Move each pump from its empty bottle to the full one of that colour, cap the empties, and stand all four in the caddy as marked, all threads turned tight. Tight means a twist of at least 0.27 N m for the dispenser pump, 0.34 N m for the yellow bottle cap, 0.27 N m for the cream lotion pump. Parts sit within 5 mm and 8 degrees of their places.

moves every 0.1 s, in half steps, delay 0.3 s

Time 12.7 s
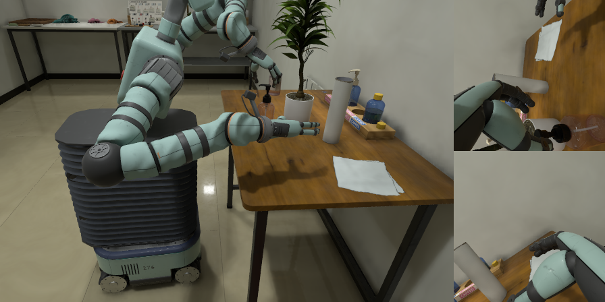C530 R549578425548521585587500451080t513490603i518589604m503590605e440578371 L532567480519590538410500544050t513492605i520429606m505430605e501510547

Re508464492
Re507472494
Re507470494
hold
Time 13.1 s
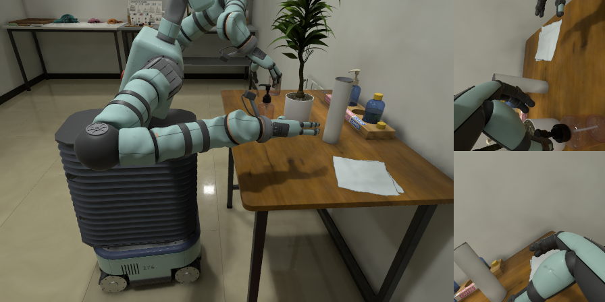C530 R549578426548521585587500451080t513490603i518589604m503590605e441567369 L532567480519590538410500544050t513492605i520429606m505430605e501510547

hold
hold
hold
L501518512
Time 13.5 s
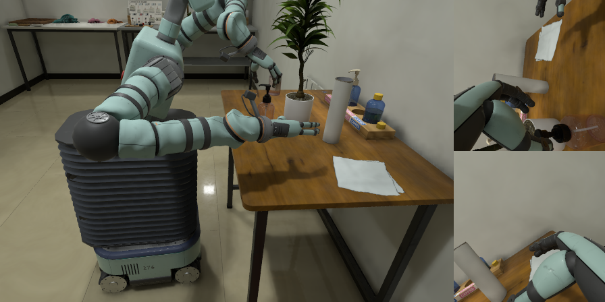C530 R549578426548521585587500451080t513490603i518589604m503590605e442563368 L532567480519590538410500544050t513492605i520429606m505430605e501510547

L505538522
L508544526
L509544524t500498500i500502500m500503500
L507538518t500496500i500504500m500505500
L504530515t500493500i500507500m500507500e517530510
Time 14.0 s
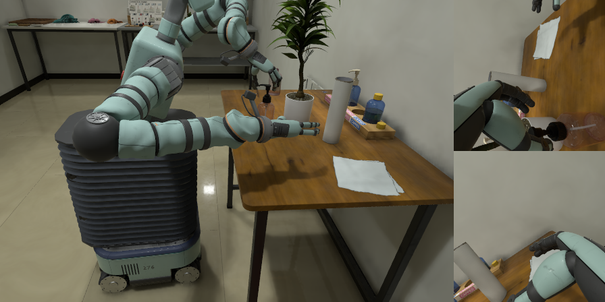C530 R549579426548521585587500451080t513490603i518589604m503590605e442564368 L533573483519590538410500544050t513492605i520429606m505430605e503513550

L503522512t500489500i500511500m500510500e514524508
L502516510t500489500i500512500m500512500e510518507
L499508506t500489500i500513500m500512500e505510502
Lt500491500i500507500m500505500
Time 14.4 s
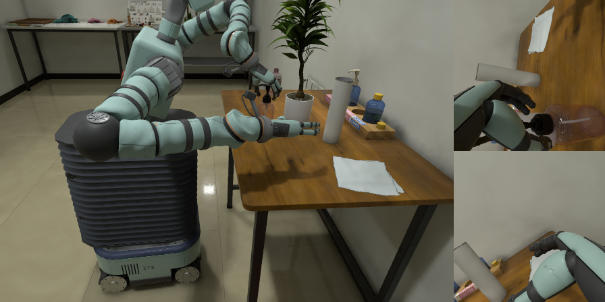C530 R549579426548521585587500451080t513490603i518589604m503590605e442564368 L535582487519591538410500544039t513487605i520435606m505436605e507518552

Lt500497499i500503499m500501499
Lt501488496i499506497m500505497
Lt502480493i498510496m500509496
L497496501t503478492i498511496m499510496
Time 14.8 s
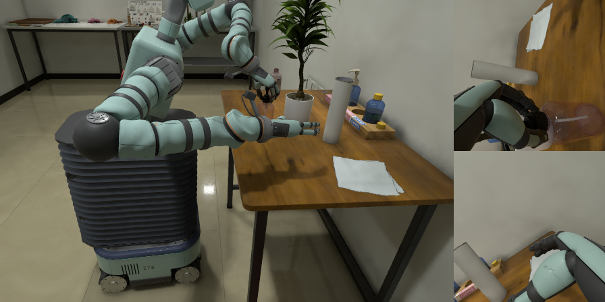C530 R549578426548521585587500451080t513490603i518589604m503590605e442564368 L535583488519590538410500544023t512480606i520444606m505445606e507519553

L497480501t503478493i498513497m499510496
L497464501
L497464501i498513496
L497472501t502479493m500510496
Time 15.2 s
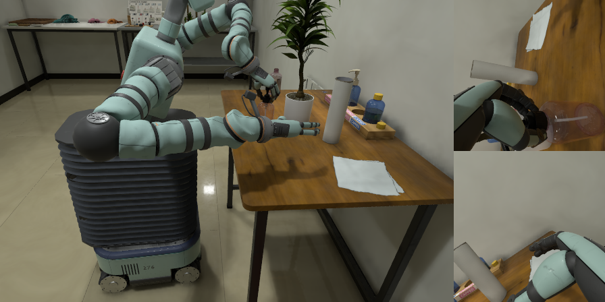C530 R549579426548521585587500451080t513490603i518589604m503590605e442564368 L535583488519591538410500544021t513478604i520444605m505445605e507518553

L499482502
hold
hold
hold
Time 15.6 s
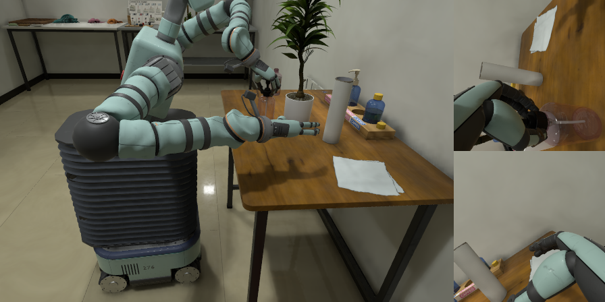C530 R549578426548521585587500451080t513490603i518589604m503590605e442564368 L535577488519590538410500545021t513479604i520445606m505446605e505515554

hold
B500501499
B499503498
B499505496
B499506495
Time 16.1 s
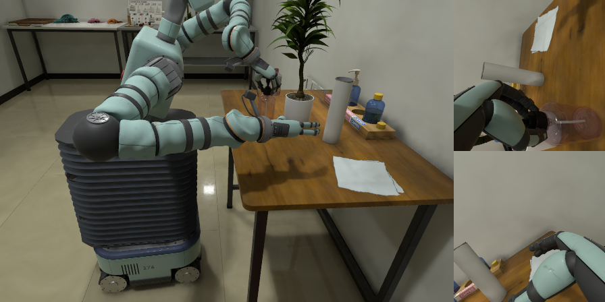C530 R549579425548521585587500451080t513490603i518589604m503590605e442564368 L535577488519590538410500545021t513479604i520445606m505446605e505515554

B499507495
L497498501 B499508494
B499508493
B498509493
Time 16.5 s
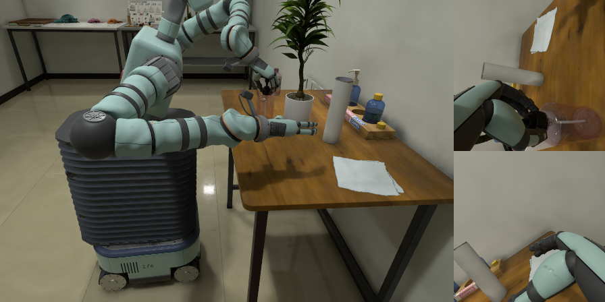C530 R547578426549521585586500450080t513490603i518589604m503590605e439564371 L534577489519590538411500546021t513479604i520445606m505446605e505515555

B498510493
B499510492
B499510492
B498510493
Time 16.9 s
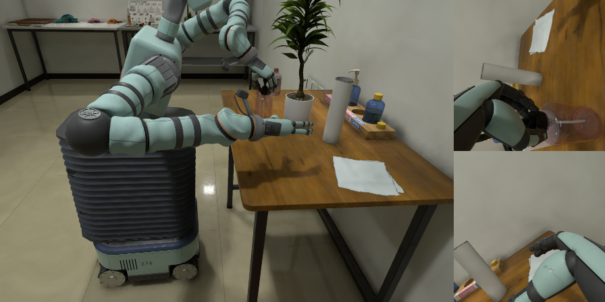C530 R544579427551521584585500448080t513490603i518589604m503590605e435564374 L532577490520590538412500548021t513479604i520445606m505446605e505515557

B498509493
B499508494
B499507495
B499506495
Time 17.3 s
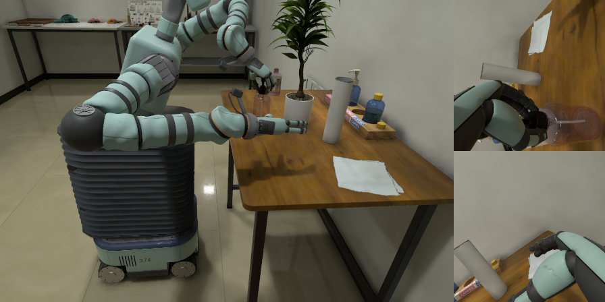C530 R541578428553521582584500446080t513490603i518589604m503590605e431564378 L531577491521591537413500550021t513479604i520445606m505446605e505515559

B499505496
B499503497
hold
B500501500
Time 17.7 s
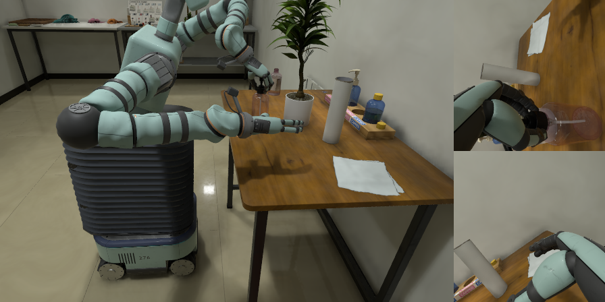C530 R539579429554521581583500445080t513490603i518589604m503590605e428564380 L530577492521591537414500551021t513479604i520445606m505446605e505515560

B500502499
B500503498
B500504497
B499505496
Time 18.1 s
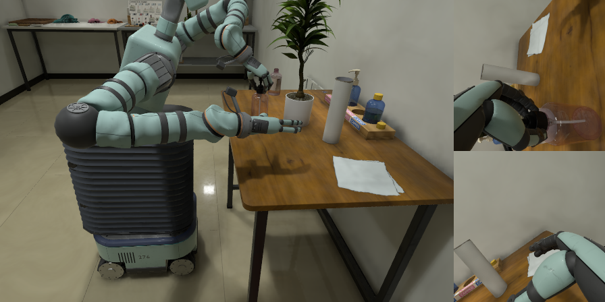C530 R539579429554521581583500444080t513490603i518589604m503590605e427564381 L530577492522590537414500551021t513479604i520445606m505446605e505515560

B499506495
B499508494
B498509493
B498509493
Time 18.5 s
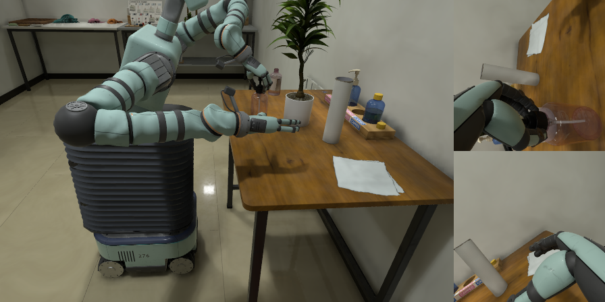C530 R537579430555521581582500443080t513490603i518589604m503590605e425564382 L529577493522590536415500552021t513479604i520445606m505446605e505515561

B499510492
B499510492
B498509493
B498509493
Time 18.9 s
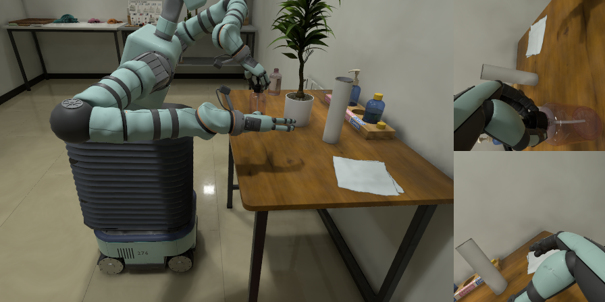C530 R534578431557521579581500442080t513490603i518589604m503590605e421564386 L527577494523590536416500554021t513479604i520445606m505446605e505515563

B498509493
B499509493
B499508494
B499506495
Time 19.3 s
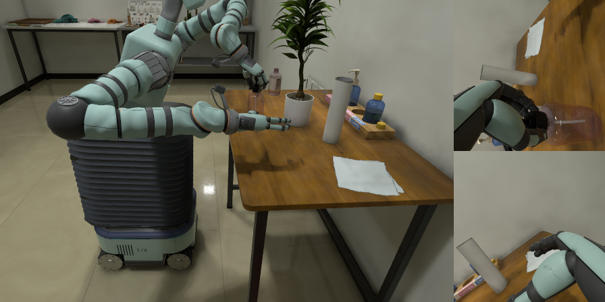C530 R531579432559521578580500440080t513490603i518589604m503590605e417564390 L526577496524590535417500556021t513479604i520445606m505446605e505515565

B499504497
B499503498
hold
B500501499
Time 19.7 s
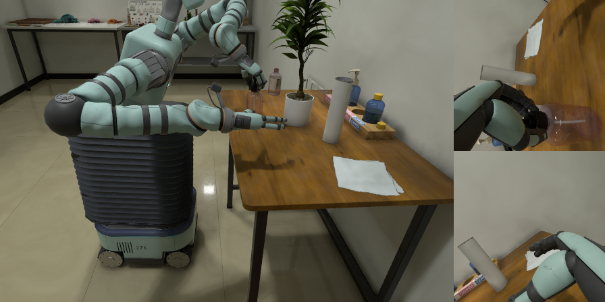C530 R529578433560521577579500439080t513490603i518589604m503590605e415564393 L525577497524591535418500557021t513479604i520445606m505446605e505515566

B500502499
B500503498
B500504497
B499505496
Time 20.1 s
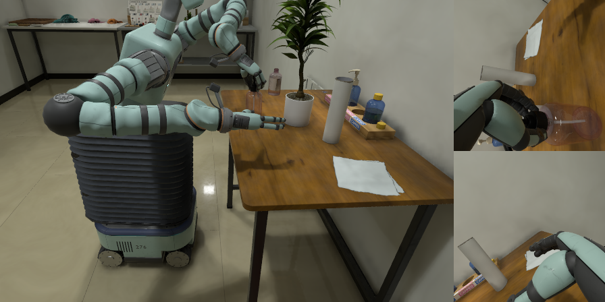C530 R529579433560521577579500438080t513490603i518589604m503590605e414564393 L524577497524590535418500558021t513479604i520445606m505446605e505515567

B499506494
B499508494
B498509493
B498509493
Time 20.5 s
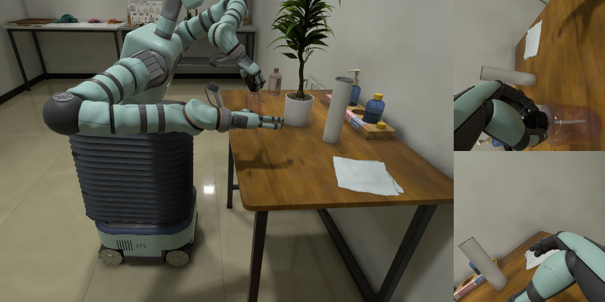C530 R527579434561521576578500437080t513490603i518589604m503590605e412564396 L524577498525590535419500559021t513479604i520445606m505446605e505515568

Lt501479493i498513496m500509497 B499510493
B499510492
B498510492
B498509493
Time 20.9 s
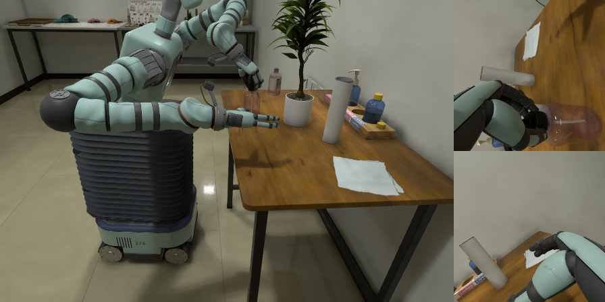C530 R525578436563521575576500436080t513490603i518589604m503590605e408564400 L522577499526590534420500561021t513479604i520445606m505446605e505515570

B498509493
B499508493
B499507494
B499506496
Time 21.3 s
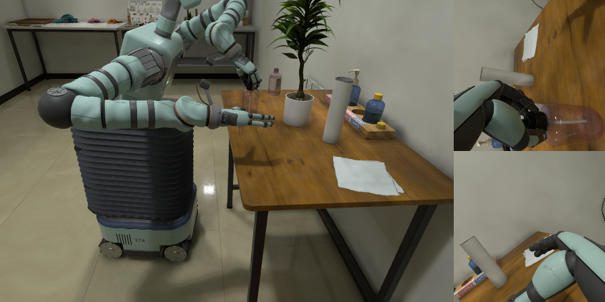C530 R521579437565521573575500434080t513490603i518589604m503590605e404564404 L521577501526590533422500563021t512479604i520445606m505445605e505515572

B499505497
B499504497
hold
hold
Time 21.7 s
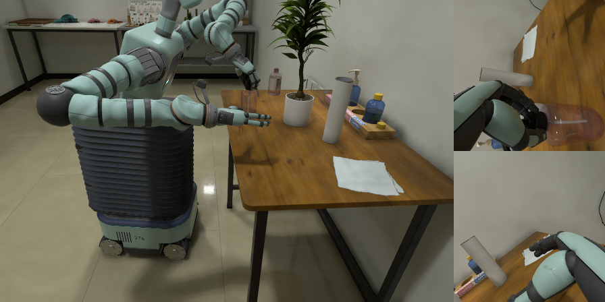C530 R520579438566521572574500433080t513490603i518589604m503590605e402564407 L520577502527591533423500564021t512479604i520445606m505445605e506515573

B500501499
B500503498
B500504497
B499505496
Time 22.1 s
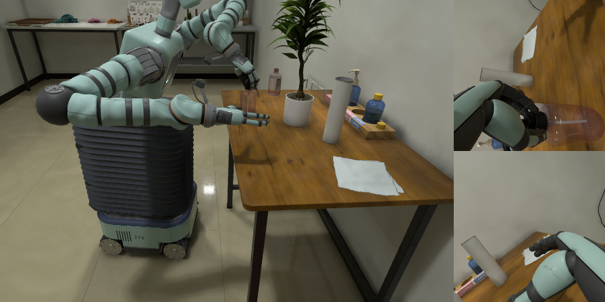C530 R519579438566521572574500432080t513490603i518589604m503590605e401564407 L520577502527590533423500564021t512479604i520445606m505445605e506515573

B499507495
Lt503479494m500510496 B499508494
B498508493
B498509493
